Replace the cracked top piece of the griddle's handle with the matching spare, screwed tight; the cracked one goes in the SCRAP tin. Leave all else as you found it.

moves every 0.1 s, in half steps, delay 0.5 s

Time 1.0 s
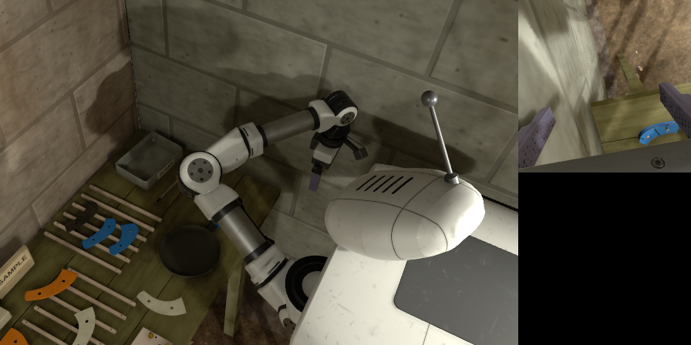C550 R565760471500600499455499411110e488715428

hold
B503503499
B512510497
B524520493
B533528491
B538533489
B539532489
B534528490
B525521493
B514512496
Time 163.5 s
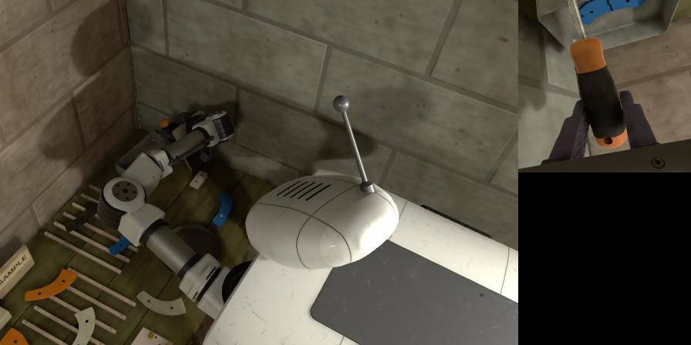C550 R458776519431557545446500416033e449728418

R513500493493500487500
R522496489486500473500e495498493
R528492484480500461500e492494488
R535492482476500450500e492502491
R539494480475500446500e492510494
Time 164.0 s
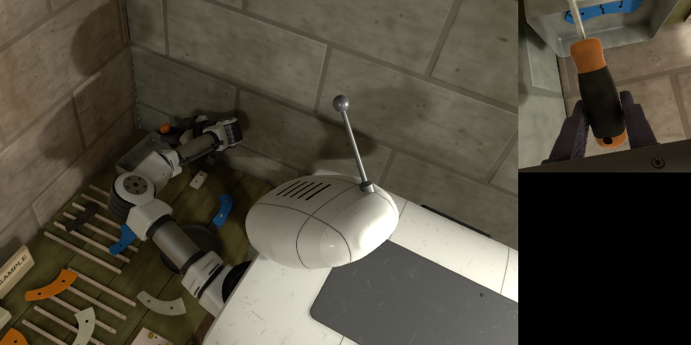C550 R458779517423551538455500410033e452731423

R539496480473500447497
R540498479473500447500
R542498480474500450500
R538500482477500455500
R535502482480500461500e503506505
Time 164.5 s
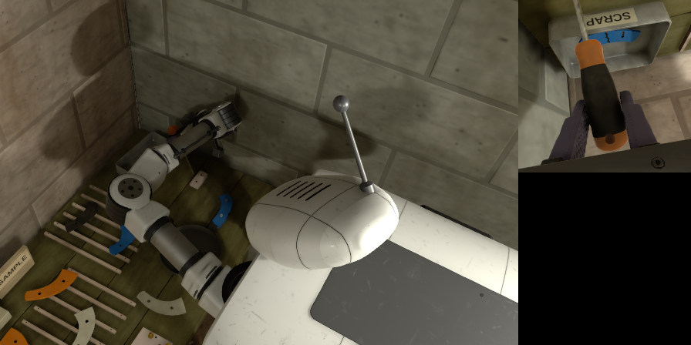C550 R465778514441575530455500410033e451731421

R531502484482500468500e505490504
R524504489486500476500e505494504
R515504494493500487500
hold
R499508502
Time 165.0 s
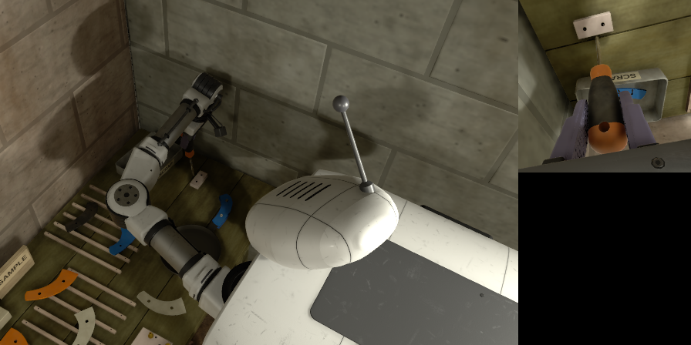C550 R475777509482598509455500410032e451737423

R495510503
R491514505
R489516504
R492516504
hold
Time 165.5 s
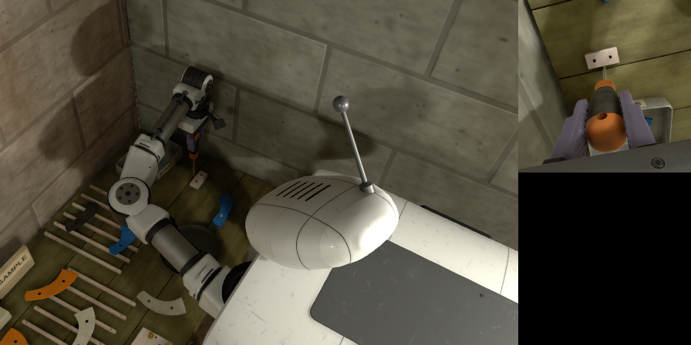C550 R480776506499600501455500411031e451735423

R495516503
hold
R496512502500500500490
R496498502502500501490
R497482500500498503490
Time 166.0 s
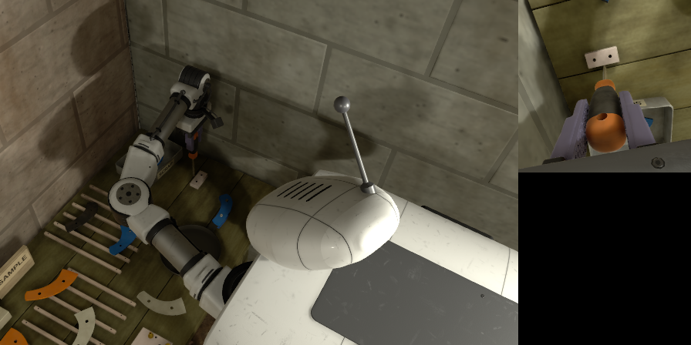C550 R479776507500600500455500411031e452736424

R497464500
R501458498500498500500e507462498
R510462490500486500500e503450490
R522466479502470501500e499460486
R539472465502464501500e492474481
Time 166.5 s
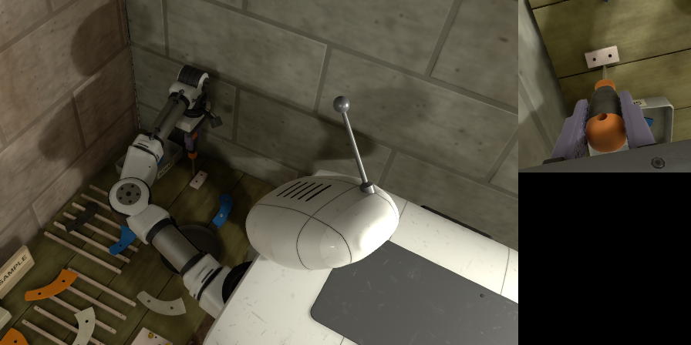C550 R479776507501600500455500411031e452736424

R555478452500464500500e489480478
R567488443500464500500e488484477
R572496437501462498500e488488480
R570500439500462497500e491488482
R561502444498462499500e496484486
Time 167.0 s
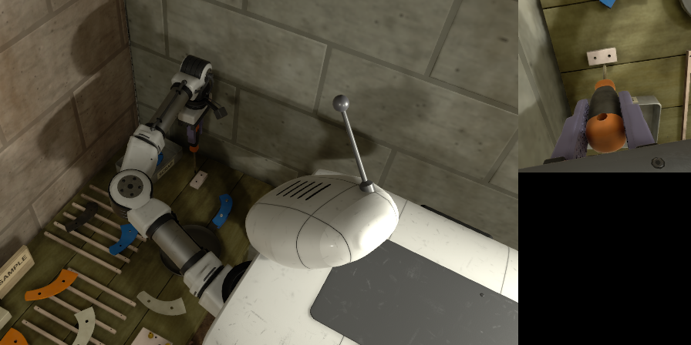C550 R481767505500600500466500406030e452727422

R547504458500464500500
R533506472500466500500
R516506487498478499500
hold
hold
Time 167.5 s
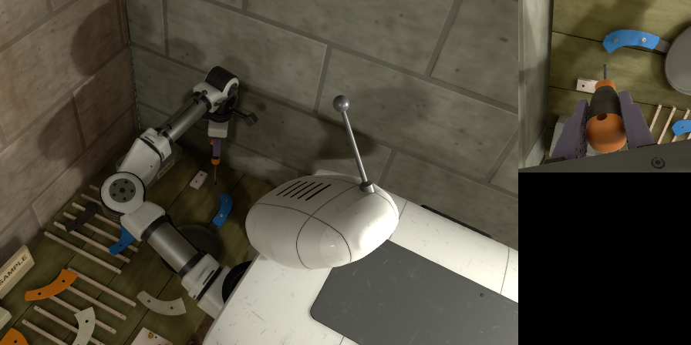C550 R498764490500600501500501400030e449723416

hold
R500508500
R500518500
R497526500
R499528502
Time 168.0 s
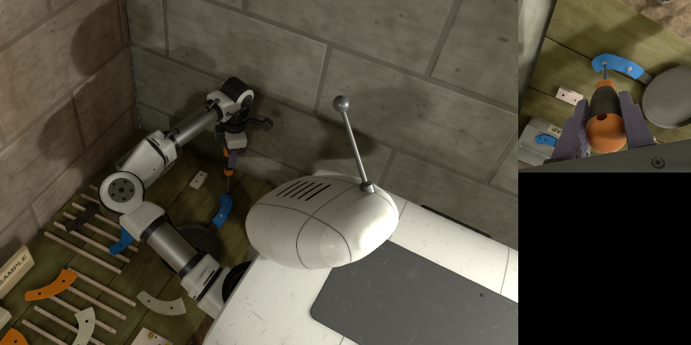C550 R506765483500600499523499403030e449721415

R500522500
R500512500502508501500
R500504500501548498500
R500504503498590499500e496522505
R500504503498612499500
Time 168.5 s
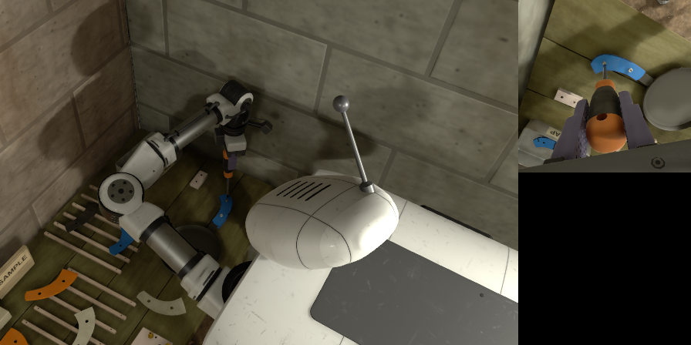C550 R505768483500600499523499403030e449722415

R502504501498618499500e500526510
R502504501498620499500e498502499
R502502501498618499500e501492498
R502502501498618499500
R502502501499618502500e501512506
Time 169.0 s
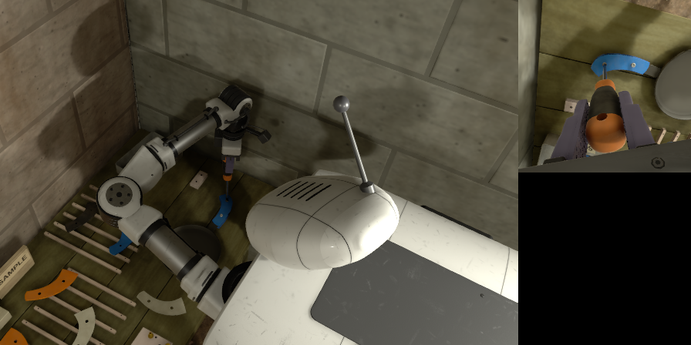C550 R505771483500600500489500401030e448726416

R502502501500616500500e501490498
R502502501500616500500
R502502501500618500500e500508503
R502502501499612502500e501486496
R502502501500584500500
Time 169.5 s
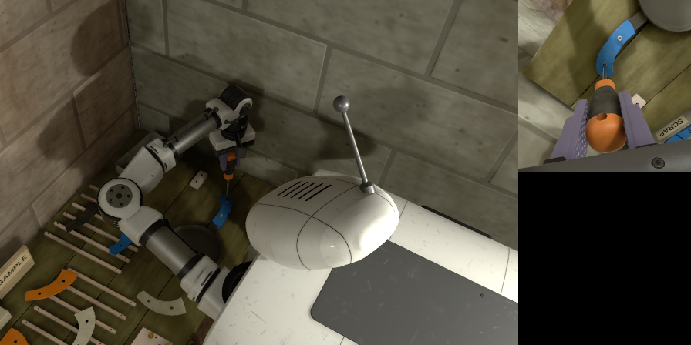C550 R506771484500600500407500463030e448729417

R500502500500556500500
R500502500500542500500e500506503
R500502500500538500500
R500502500502538501500
R502502501500544500500
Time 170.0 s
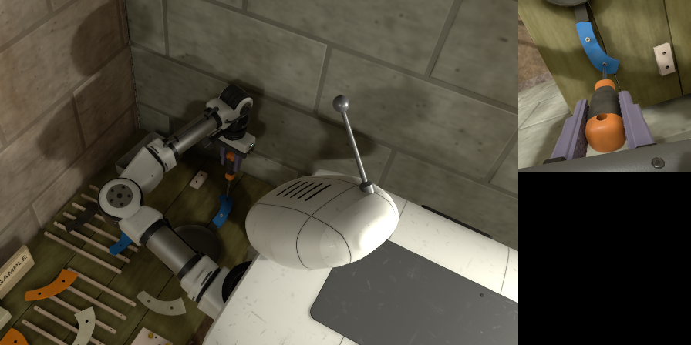C550 R506771484500600499423501564030e448728417

R500502500500570500500e499488494
R500502500500600500500e499482492
R500502500500614500500
R500502500500616500500e498502499
R500502500500616500500e496490492
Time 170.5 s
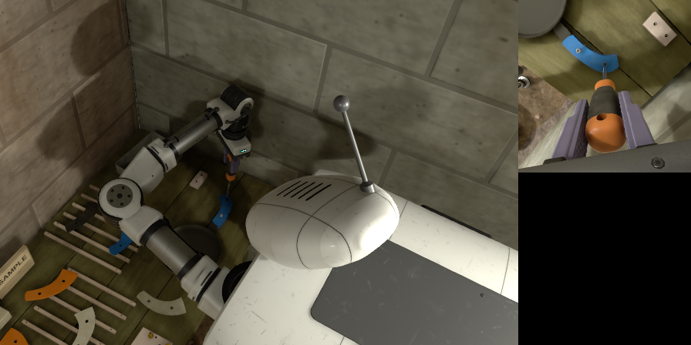C550 R506771483500600499457500590030e448729418

R500502500501612498500
R500502500501586498500e496514499
R499502502501556498500
R502502501501542498500
R502502501501540498500e498502499
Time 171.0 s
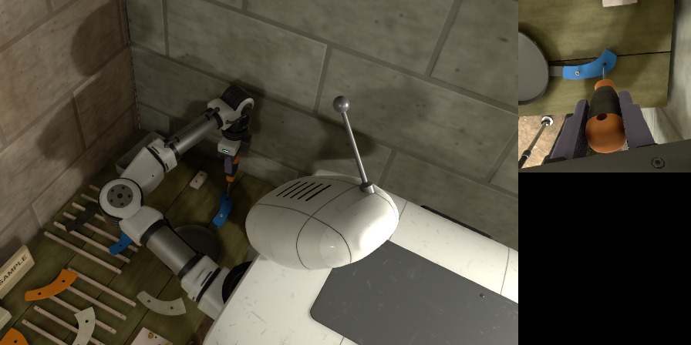C550 R506771483500600499542501591030e448728417

R502502501501538498500e501480493
R500502503501536498500
R502502501501522498500e498496496
R500502503501508498500
hold
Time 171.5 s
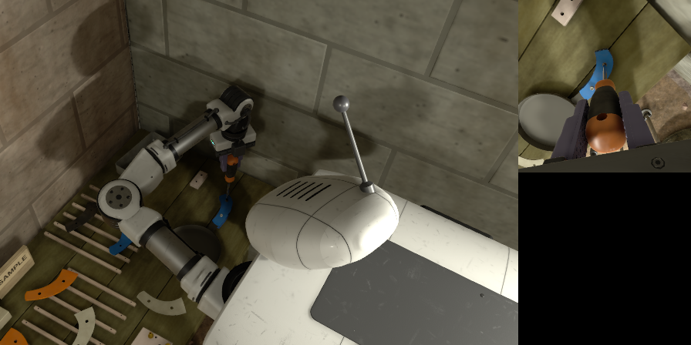C550 R506771483500600500591501541030e448730417

hold
R500496500501488498500
R500490500501472498500
R500490500503438500500e501480493
R503496500503406500500e503468490
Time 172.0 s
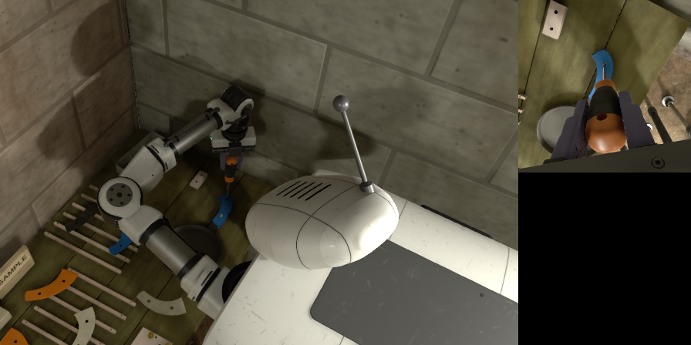C550 R506771483499600499599501517030e448727417

R503498500501390498500
R502498501500386500500e508470494
R500500503500384500500
R500500503502386501500
R500500503503386500500e501492498
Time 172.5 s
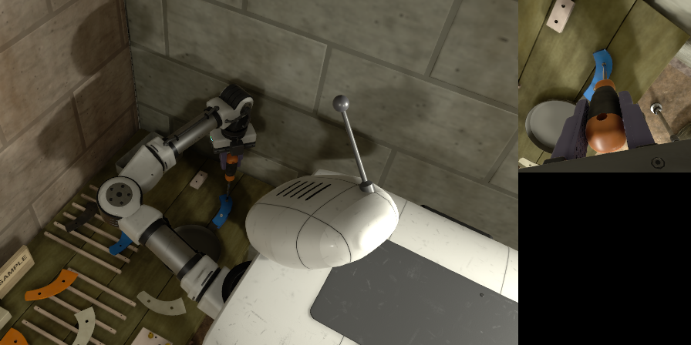C550 R506770483500600500592500539030e448725416

R500498503503386500500
R499500502501384498500e502500501
R499500502500384500500
R499500502500386500500e500502503
R499498502503386500500e497508503
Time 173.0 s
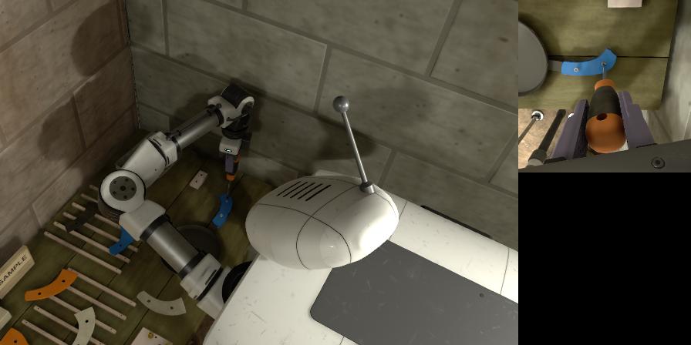C550 R506770483500600500512500599030e450718414

R499500502503386500500
R497500500501386498500e500502500
R498498499501384498500
R498500499500384500500e501494498
R498500499500386500500e499504502
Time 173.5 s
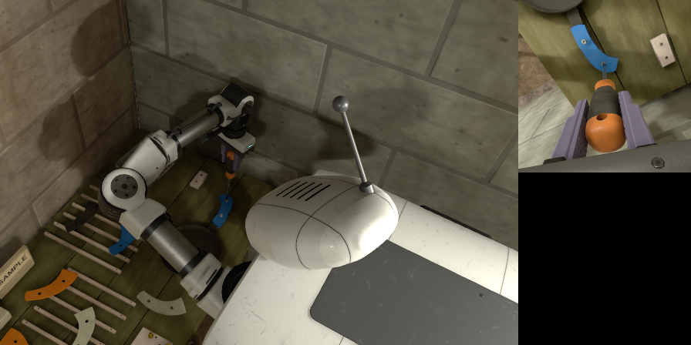C550 R506770484500600500419500559030e450717414

R498500499501386498500
R498500499503384500500e497502497
R498500499502384501500
R498500499501386498500e500502500
R498500499501394498500e497510500
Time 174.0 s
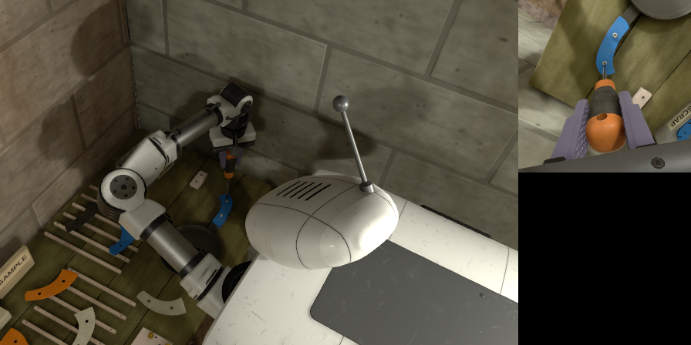C550 R506770484500600500409500458030e450717414

R500500497500432500500
R501500498502474501500
hold
R500500500500500500500
hold
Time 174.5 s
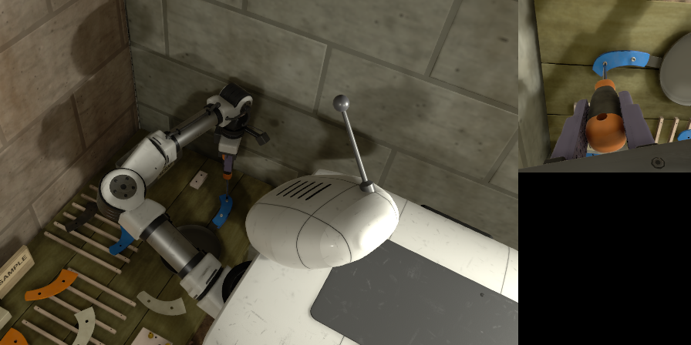C550 R505770484500600500492500400030e450717413

R500506500
R500512500500508500500
R500510500500548500500
R502504501500592500500
R500504503498614499500e494534511
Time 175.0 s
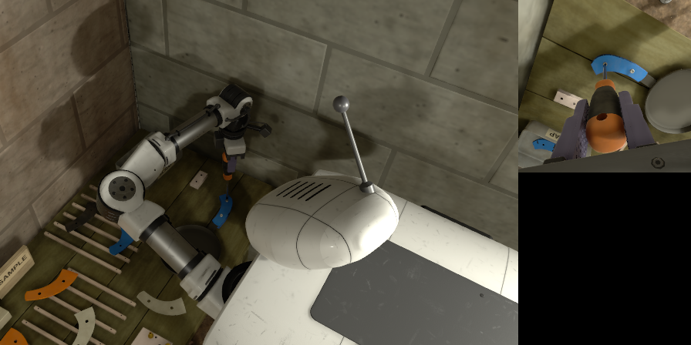C550 R505770483500600500523500403030e449718413

R500504503497618500500
R502504501498618499500e498530512
R502504501498618499500
R502504501498618499500e500528510
R502504501498618499500e502506504
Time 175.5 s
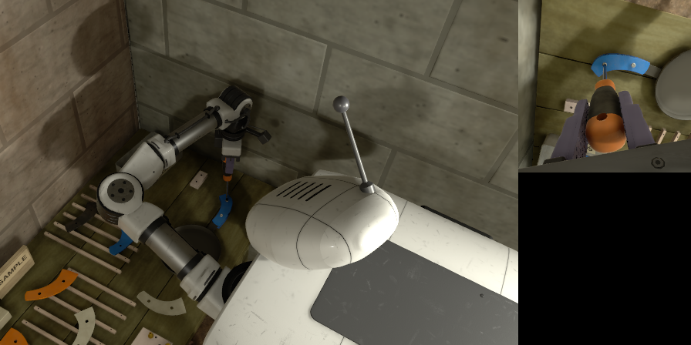C550 R505771483500600500489500401030e449722415

R503504500500618500500e501492498
R503504500500618500500
R503504500500618500500e501514506
R503504500498618499500e500494497
R501504498498618499500e500492497
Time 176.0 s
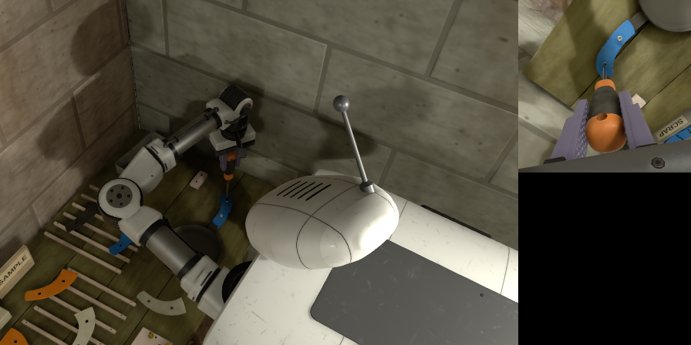C550 R506771484500600500407500463030e448729417

R501504498500618500500
R501504498500620500500e500496497
R500504500498620499500e499490494
R500504500498618499500
R500504500500612500500e497510500
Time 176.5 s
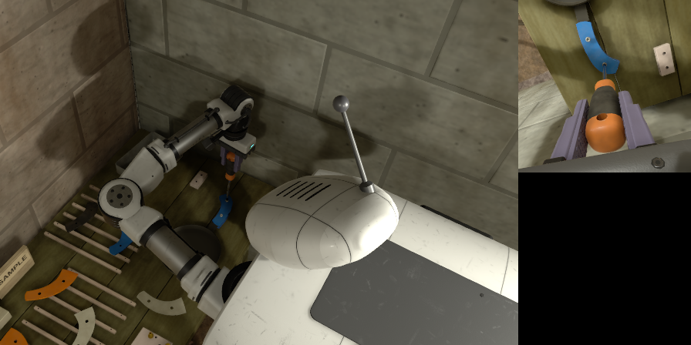C550 R506771484500600500423500564030e448729417

R498504499500586500500e498488493
R498504499501558498500
R500504500500542500500e498502499
R500504500500540500500
R500504500500540500500
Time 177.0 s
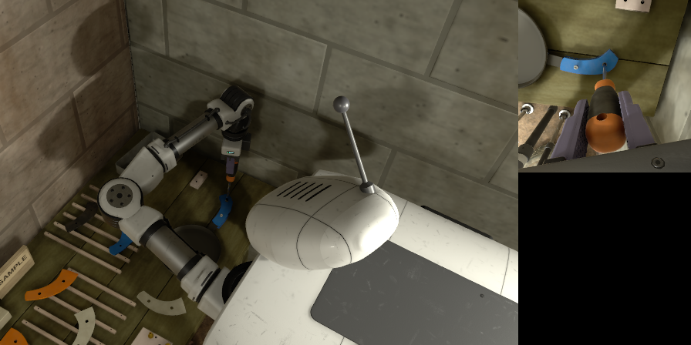C550 R506771483500600500521500598030e448729417

R500504500500544500500e499510502
R499504502498570499500e498496496
R497502500498590499500e499488494
R500496500500558500500
R500490500501502498500e501486496
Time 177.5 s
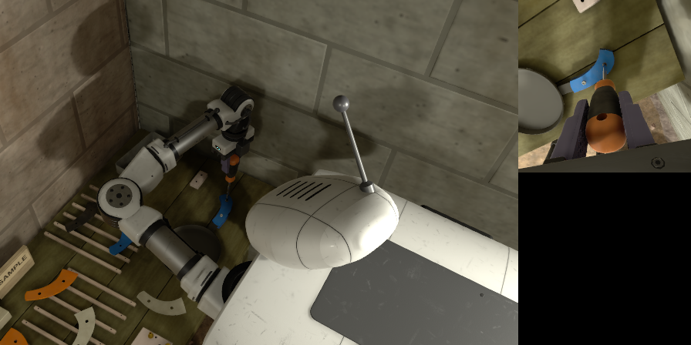C550 R506771483500600500571500571030e448728417

R502490501501444498500e502478494
R500496500501404498500e503472493
R502500501500388500500
R502500501502386501500
R502500501502386501500
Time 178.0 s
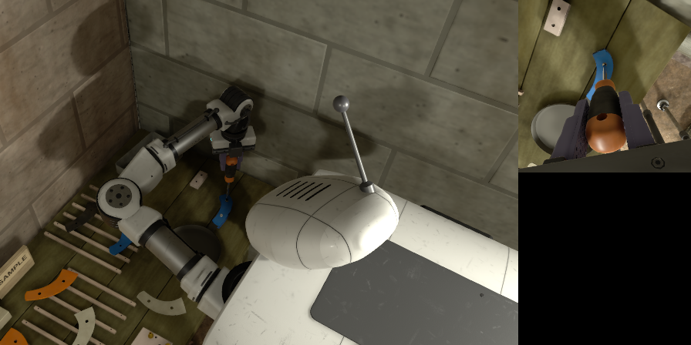C550 R506771483500600500597500522030e448728416

R502498501503386500500
R500498503501386498500e506472492
R499500502501386498500e505482497
R499500502500386500500e503496500
R499500502500386500500
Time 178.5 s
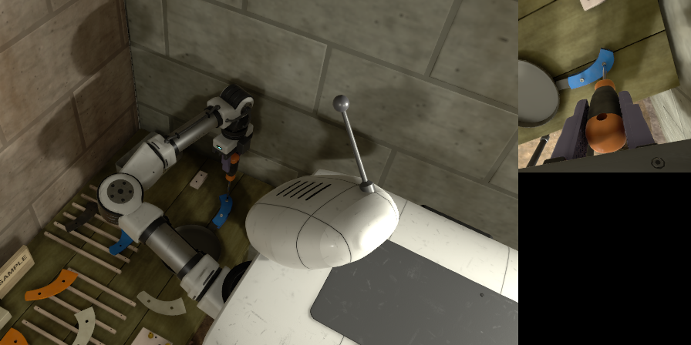C550 R506770483500600500552500586030e449722415

R499498502502384501500e500504503
R499498502503384500500
R500502500501386498500e497506500
R497500500501386498500
R499500502500386500500e501494498
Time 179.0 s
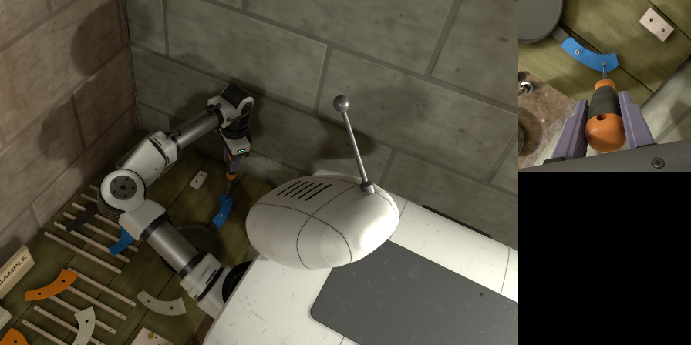C550 R506770483500600500451500587030e450718414

R497498500502384501500e499504502
R498500499503384500500
R498500499501386498500e499494494
R498500499501386498500e500498497
R500500497500386500500e497506500
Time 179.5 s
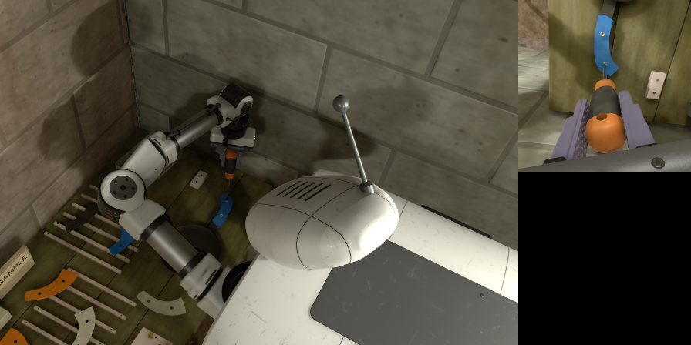C550 R506770484500600500400500500030e450717414

R500500497500384500500
R500500497503392500500
R498500499503432500500
R498498499500476500500
hold
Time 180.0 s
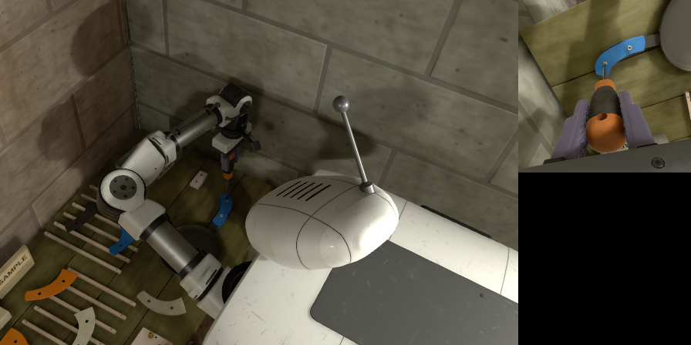C550 R505770484500600500452500412030e450717413

R502500501500500500500
hold
hold
R500506500
R502512501500508500500
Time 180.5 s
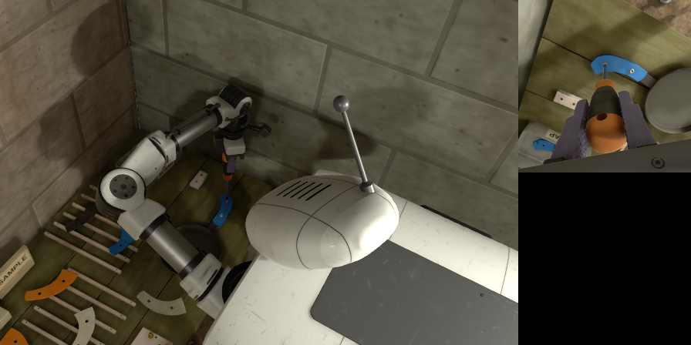C550 R505770483500600500522500403030e450715412

R502510501500548500500e498514506
R502504504500590500500e495524509
R500504503498612499500
R500504503498618499500e492536509
R502504501498618499500
R503504503500618500500e495532509
